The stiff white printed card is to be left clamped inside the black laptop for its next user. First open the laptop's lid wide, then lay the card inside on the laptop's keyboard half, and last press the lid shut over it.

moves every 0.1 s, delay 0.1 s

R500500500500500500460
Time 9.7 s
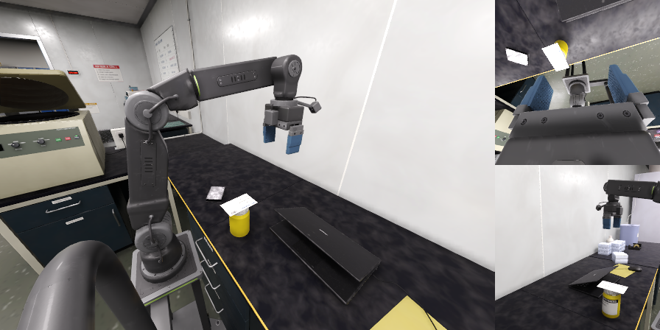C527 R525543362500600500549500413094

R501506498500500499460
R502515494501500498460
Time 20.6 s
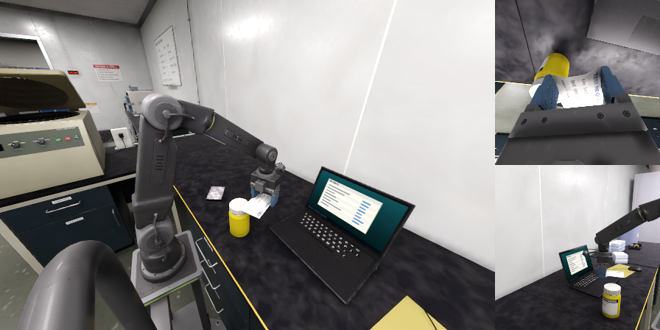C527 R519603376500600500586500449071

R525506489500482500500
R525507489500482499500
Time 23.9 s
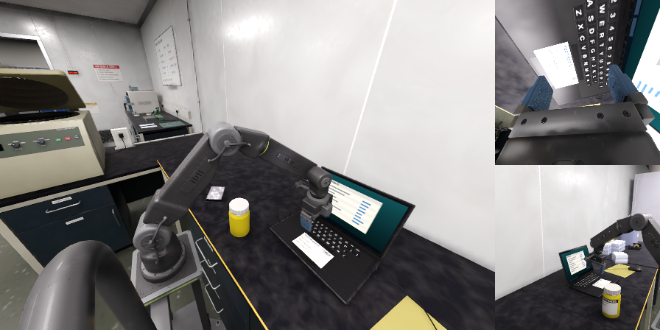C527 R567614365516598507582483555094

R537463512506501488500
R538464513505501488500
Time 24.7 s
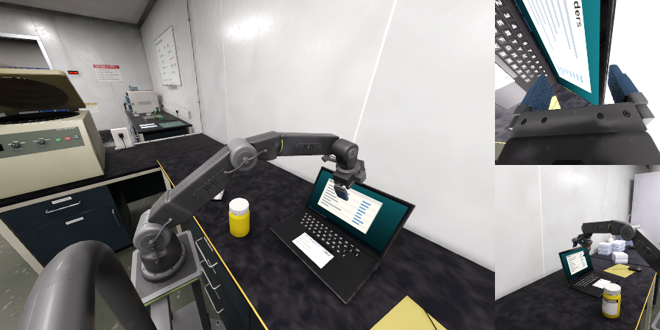C527 R600590380546586521572450549094

R514519506
R507515503
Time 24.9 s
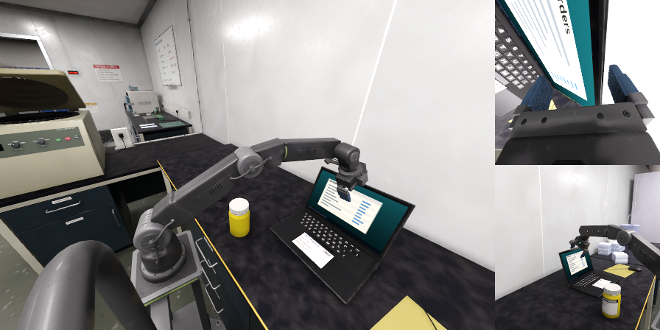C527 R604594382547586520571449548094

R503508501
hold
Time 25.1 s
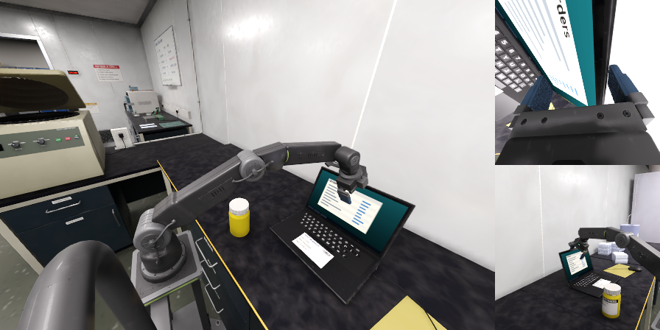C527 R605597382547586521571449548094

R500500500
hold
R499500500
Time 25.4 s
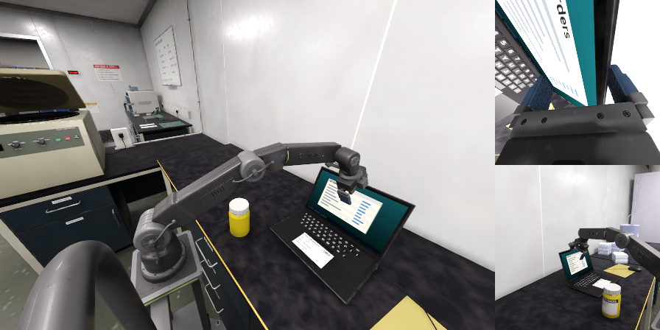C527 R605597383547586521571449548094

R494499496500500501500
R489498492499499502500
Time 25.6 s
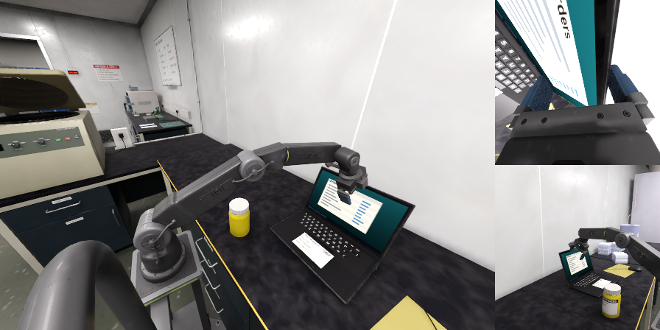C527 R605597382547586521571449548094

R485496489498499503500
R481495488498500504500
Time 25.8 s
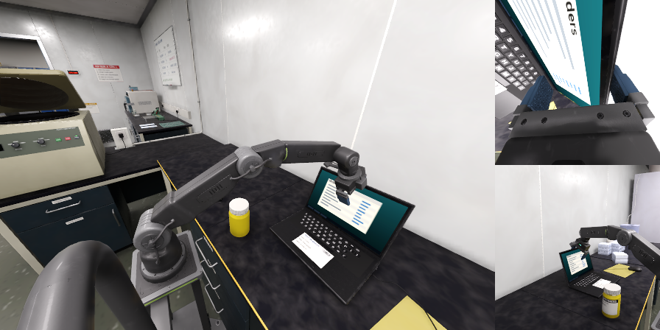C527 R602596380546587520572451549094

R475496483497500505500
R469497479497500506500
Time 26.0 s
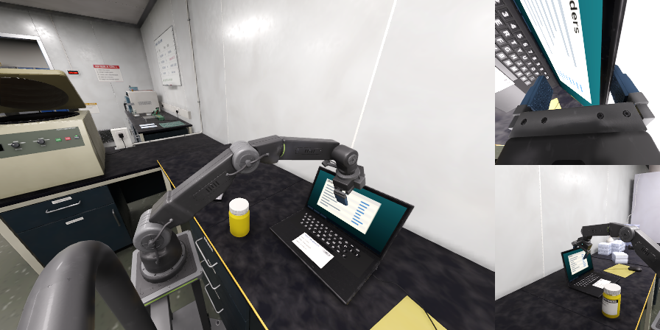C527 R598595378543588519573453550094

R463500475496500507500
R459503472495500508500
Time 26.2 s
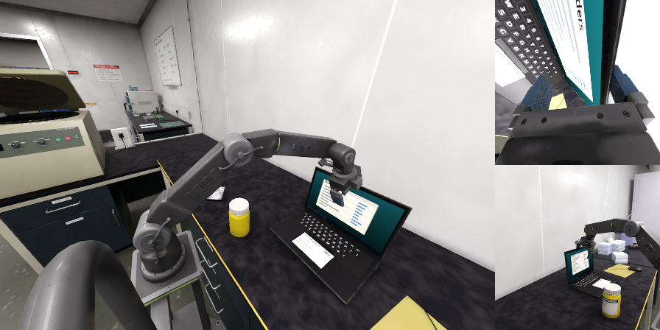C527 R591593373541590517574457551094

R458509471495499509500
R458514471495499510500
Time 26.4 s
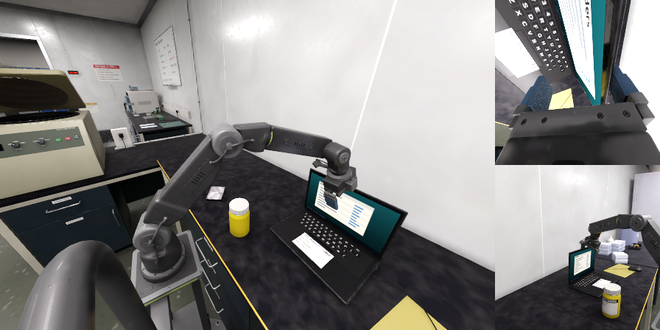C526 R580593367536592514577462552094

R458515472496500510500
R459517473496500509500
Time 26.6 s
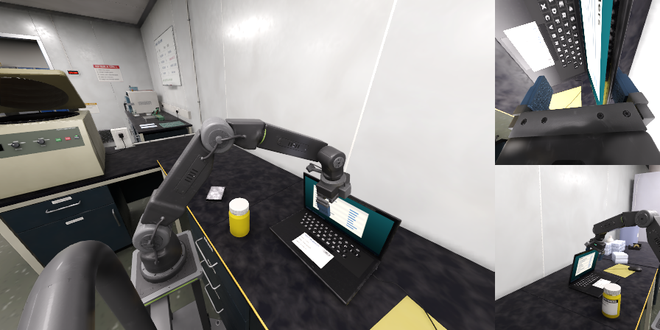C527 R574595361530595512578469554094

R462521474495500509500
R464525475495499509500
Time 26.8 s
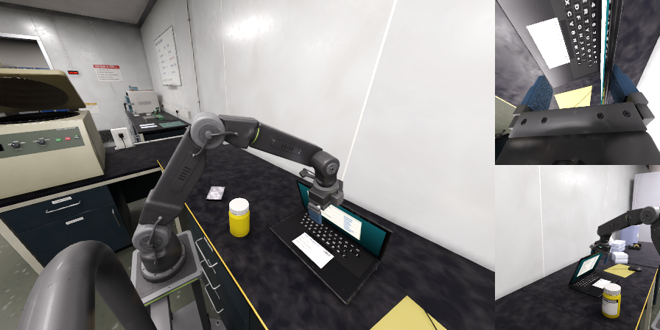C527 R565599355524597509580475555094

R467530477496500509500
R471534480497500508500
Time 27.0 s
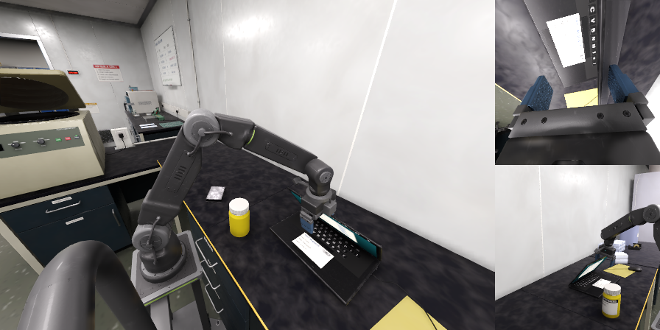C527 R558605350518598506581482556094

R475537483497500507500
R478540486497500507500
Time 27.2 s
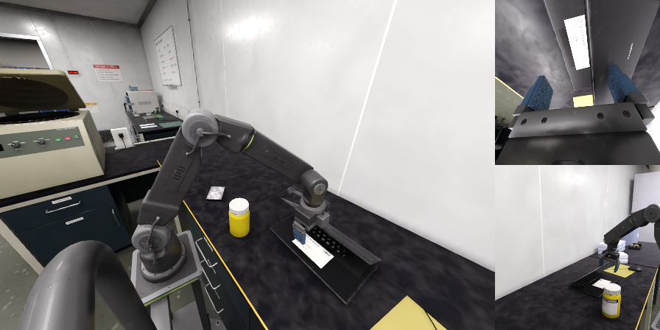C527 R552613346512599504582487556094

R483541489498500506500
R488540492499500505500
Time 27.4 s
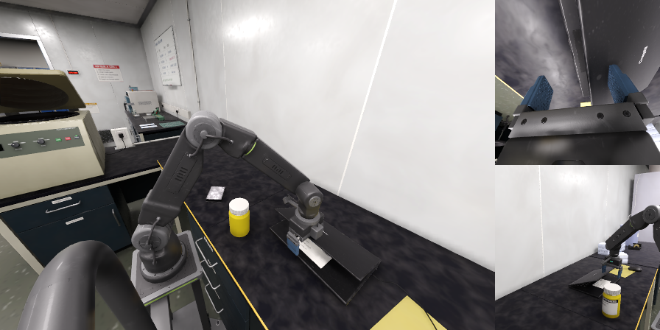C527 R547622343507600502583493556094

R493533495499500503500
R496524497
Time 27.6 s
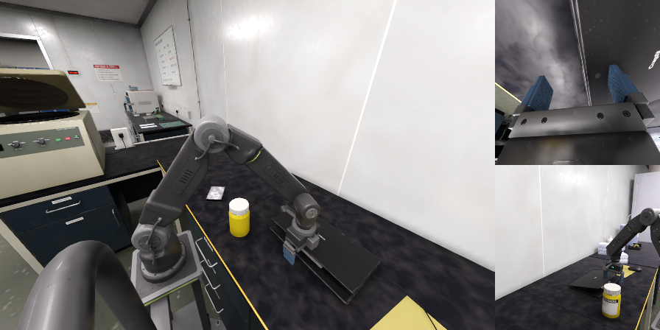C527 R545630341504600502583496556094

R498516498
R499512499
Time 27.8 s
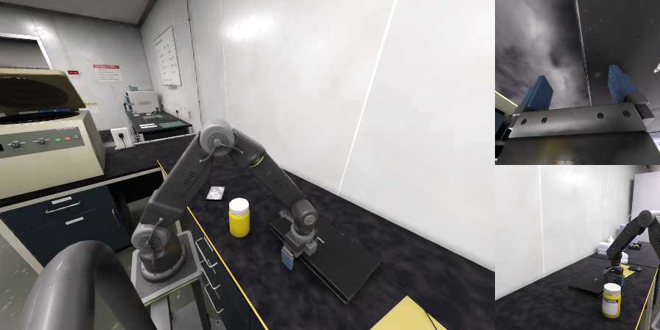C527 R544635341504600501583496556094

R500510500
R500508500
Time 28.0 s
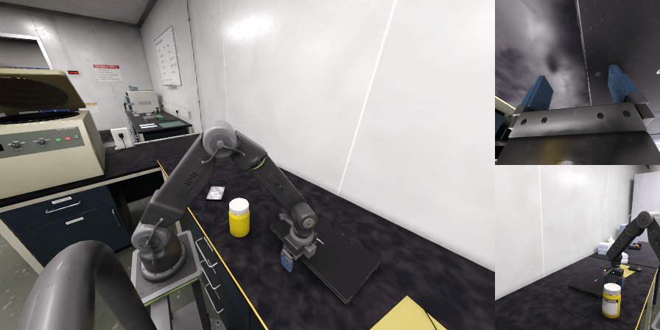C527 R544637341504600501583496556094

R501504500
R500504500
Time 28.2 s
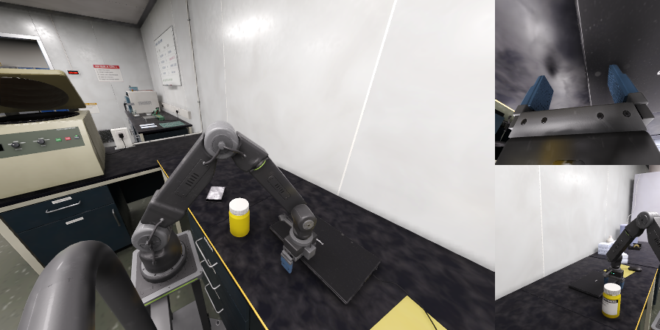C526 R541638341504600502583496555093

R500504500499500501500
hold
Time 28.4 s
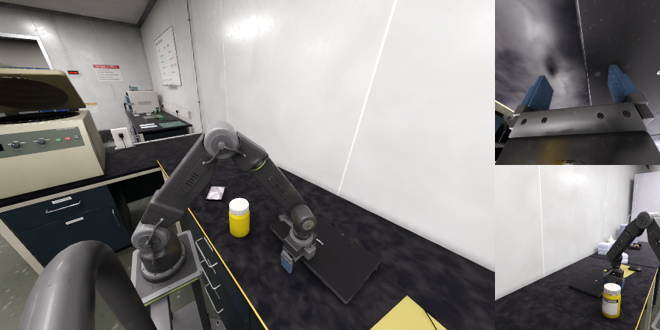C526 R541638341504600502583495556093

R500502500
R500494500
R499483500
R498469499
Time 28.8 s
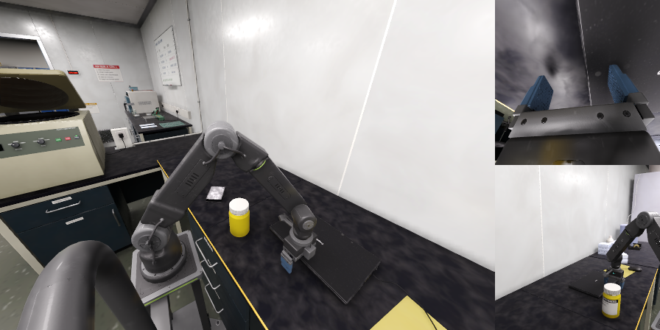C527 R544637341504600502583496556094

R496460497
R493457494
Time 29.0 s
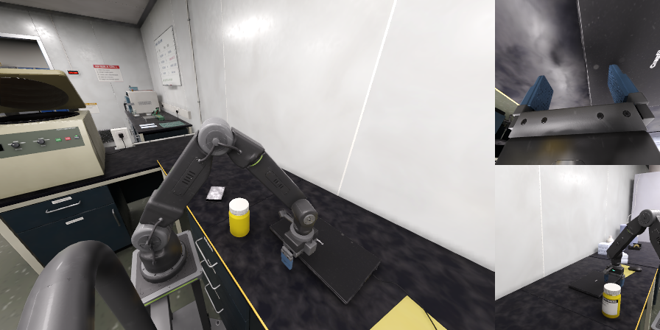C527 R544631340503600501583496556094

R490460493
R490469494
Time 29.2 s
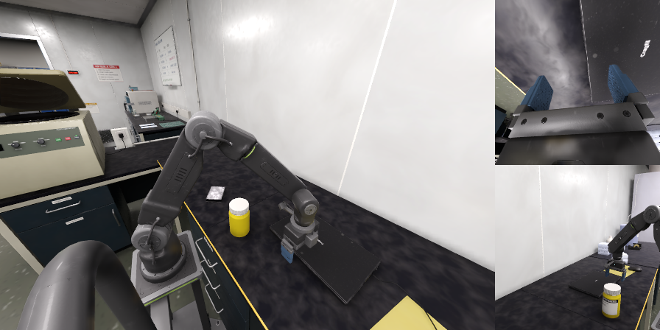C527 R542621339504600501583496556094

R493479495
R496489497
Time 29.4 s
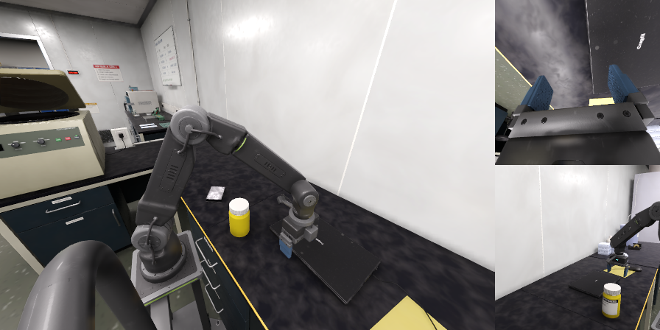C527 R540614338504600501583496556094

hold
hold
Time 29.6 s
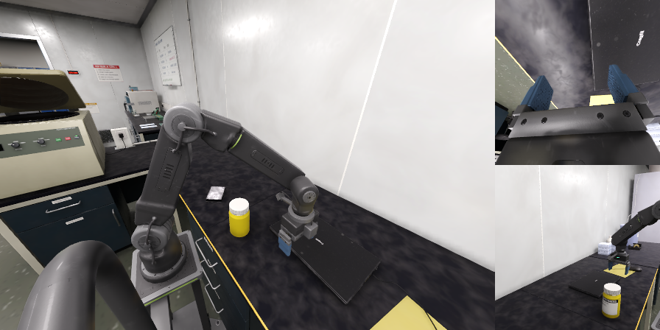C527 R539611337504600501583496556094

hold
hold
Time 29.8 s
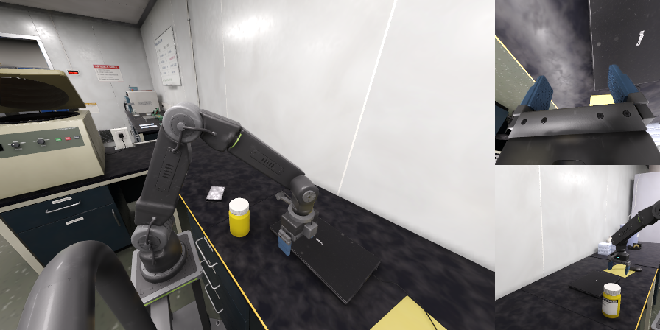C527 R539611337503600501583497556094

hold
hold
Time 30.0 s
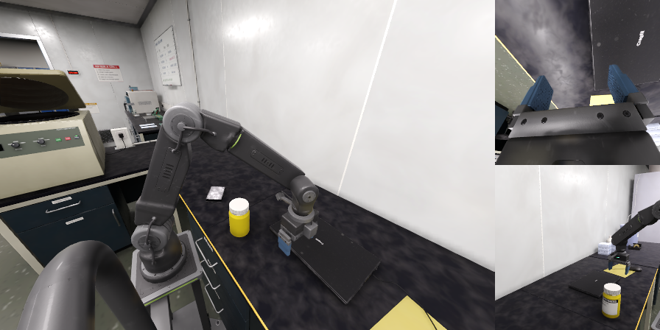C527 R539611337503600501583497556094

hold
hold
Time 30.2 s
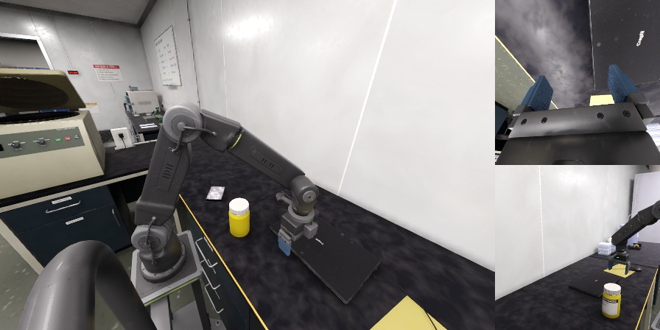C527 R539611337503600501583497556094

hold
hold
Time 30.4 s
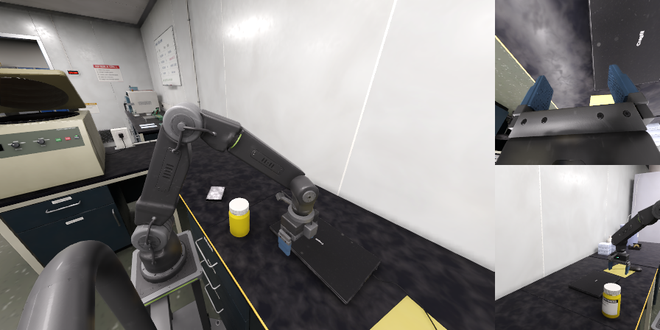C527 R539611337503600501583497556094

done
